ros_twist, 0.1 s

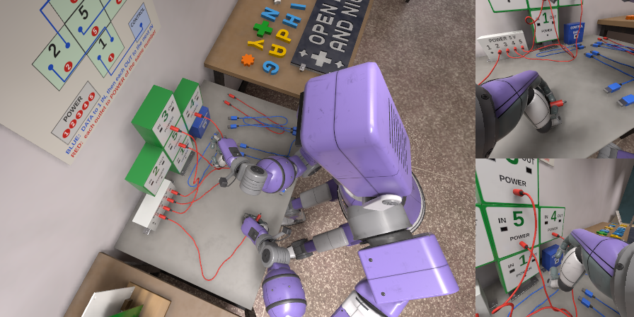R 395 -265 185, 52 -31 -79, -12 -95 29, 12, tips 17 28 106, 18 66 108, 6 44 74, -10 40 66. L 281 -38 2, -31 -36 -88, -75 66 0, 1, tips 18 -34 106, 19 -57 108, 6 -44 68, -10 -40 61. Base. Camera 384 115 1094, -7 -35 -93, -98 22 -1

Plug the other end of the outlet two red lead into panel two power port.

right_twist: {linear: {x: 0.000, y: 0.000, z: 0.000}, angular: {x: 0.00, y: 0.00, z: 0.00}}
right_gripper: {position: 0.012}
right_thumb: {thumb_x: 0.000, thumb_y: 0.000, thumb_z: 0.000}
right_index: {index_x: 0.000, index_y: 0.000, index_z: 0.000}
right_middle: {middle_x: 0.000, middle_y: 0.000, middle_z: 0.000}
right_ring: {ring_x: 0.000, ring_y: 0.000, ring_z: 0.000}
left_twist: {linear: {x: 0.000, y: 0.001, z: 0.093}, angular: {x: 0.00, y: 0.00, z: 0.00}}
left_gripper: {position: 0.000}
left_thumb: {thumb_x: 0.003, thumb_y: 0.010, thumb_z: 0.006}
left_index: {index_x: 0.001, index_y: -0.014, index_z: 0.007}
left_middle: {middle_x: 0.000, middle_y: 0.000, middle_z: -0.010}
left_ring: {ring_x: 0.000, ring_y: 0.000, ring_z: 0.000}
cmd_vel: {linear: {x: 0.000, y: 0.000}, angular: {z: 0.00}}
